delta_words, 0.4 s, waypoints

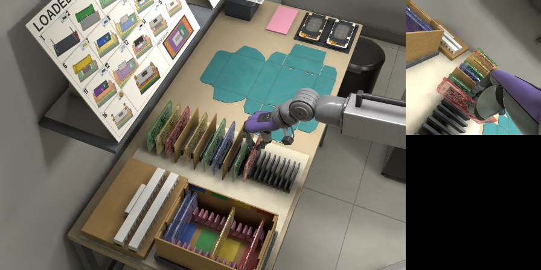R 144 1094 856, 0 100 0, -93 0 36, 4, tips 15 38 122, 24 57 122, 6 56 123, -8 29 70, -16 30 61. Base. Camera 1205, 0 77 63, 100 0 0

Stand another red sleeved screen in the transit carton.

R right 10 up 70 near 50 tipaway 1 ccw 1 tipleft 1 close 4t501513494i499494498m499493497r500499495l500500497 B500500500
